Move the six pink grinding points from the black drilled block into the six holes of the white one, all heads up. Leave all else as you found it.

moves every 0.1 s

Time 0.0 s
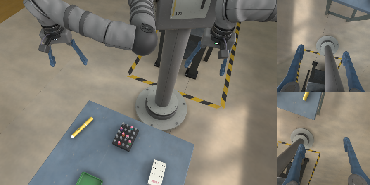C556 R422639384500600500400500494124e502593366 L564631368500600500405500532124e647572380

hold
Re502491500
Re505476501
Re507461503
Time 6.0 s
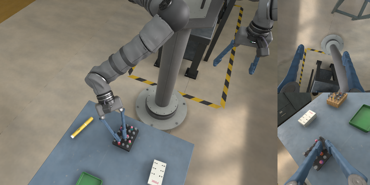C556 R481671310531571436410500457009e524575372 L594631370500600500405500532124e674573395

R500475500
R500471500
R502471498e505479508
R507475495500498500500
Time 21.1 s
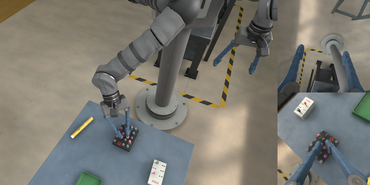C556 R483674315521584450408500461012e531572376 L594631370500600500405500532124e674573395

R500501500
R500501500500500500503
R500500500500500499503
R500500500500500499503
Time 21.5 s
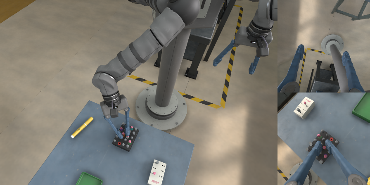C556 R483674315522584450408500461014e531572375 L594631370500600500405500532124e674573395

R500500500500500500503
R500500500500500500494
hold
hold
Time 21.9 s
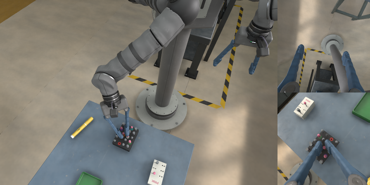C556 R483674315522584450408500461009e531572375 L594631370500600500405500532124e674573395

hold
hold
hold
hold
R500497500
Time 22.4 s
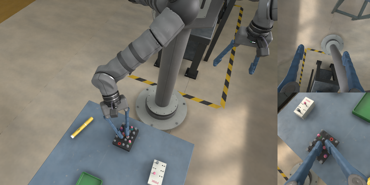C556 R483674315522584450408501461009e531572375 L594631370500600500405500532124e674573395

R500494500
R500487500
R500482500
R500475500e502481507
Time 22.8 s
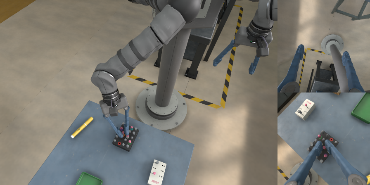C556 R483671315522584450408500461009e532570376 L594631370500600500405500532124e674573395

R500471499e501478508
R502471498500499500500e498473509
R506475495e495472509
R514482489500498500500e493472509
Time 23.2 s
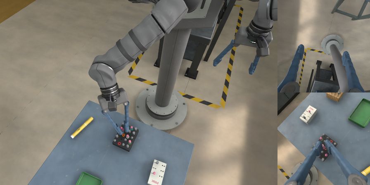C556 R483661314522584450408500461009e531561379 L594631370500600500405500532124e674573395

R523488482500497500500e496478508
R534493474500496500500e497484507
R541497469501495500500e498488505
R546499465500495500500e499494503
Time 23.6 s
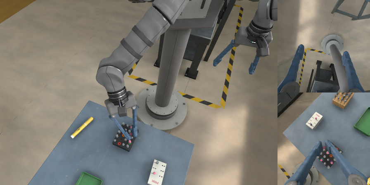C556 R493658306524584451410500457009e530555381 L594631370500600500405500532124e674573395

R547499463500494500500e501499501
R548500463500494500500e504506499
R548500464500494500500e504510497
R545503466500495500500e506515496
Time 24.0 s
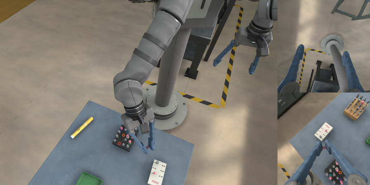C556 R509658294527584453413500451009e531556381 L594631370500600500405500532124e674573395

R541505469499496500500e507518494
R532511475499497500500
R523517482499497500500e507524493
R512521490
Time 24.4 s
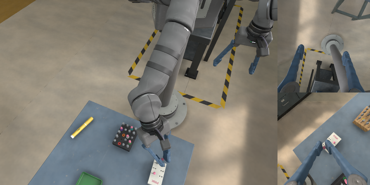C556 R521661285529584454415500447009e533563379 L594631370500600500405500532124e674573395

R506522496
R502517499
R500512500
hold
